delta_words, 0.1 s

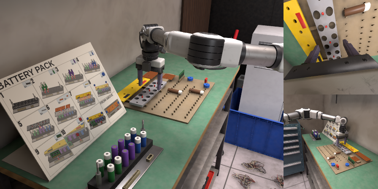R 35 495 1066, 0 100 1, 89 1 -45, 76. Base. Camera 557, 0 45 89, 100 0 0

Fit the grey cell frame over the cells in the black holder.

R left 1 down 18 away 1
